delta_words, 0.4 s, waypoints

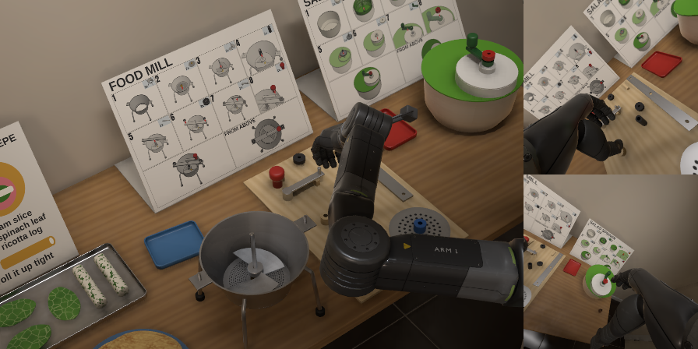R 459 907 1307, 0 100 0, -41 0 91, 96, tips 15 -12 123, 21 106 124, 4 106 125, -13 107 122, -28 104 102. L 93 1220 1264, 0 100 0, 43 0 -90, 37, tips 15 -21 125, 21 -73 125, 4 -72 126, -13 -73 121, -27 -75 109. Base. Camera 1350, -4 70 72, 100 6 0

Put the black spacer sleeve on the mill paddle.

R near 1 L right 31 down 42 away 39 cw 1 close 1t500500500i500500500m500500500r500500500l500500500 B500500500
